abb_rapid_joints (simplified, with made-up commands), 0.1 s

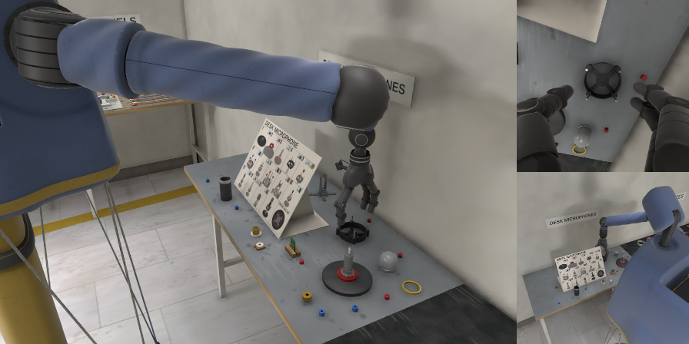R joints 80 45 -100 85 -72 -6 127, 808 -361 88, 0 -1 -100, 100 5 0, 102, tips 0 -63 177, 15 61 178, -15 61 178. Torso joints 865. Base. Camera -54 -1106 797, 50 74 -45, 82 -57 -3
MoveAbsJ [79.5,44.8,-100.1,85.2,-72.1,-6.5,127.1], v10, fine, tool0;
g_MoveTo 101.7;
Set_thumb [0.0,-62.9,176.8];
Set_index [15.2,61.1,177.8];
Set_middle [-15.2,61.4,178.1];
Set_torso [864.9];
Set_base [0.0,0.0,0.0];

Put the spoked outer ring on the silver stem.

MoveAbsJ [79.3,44.8,-100.1,85.1,-71.9,-6.6,127.0], v30, fine, tool0;
g_MoveTo 101.8;
Set_thumb [0.0,-62.8,176.5];
Set_index [15.2,61.5,177.8];
Set_middle [-15.2,61.8,178.1];
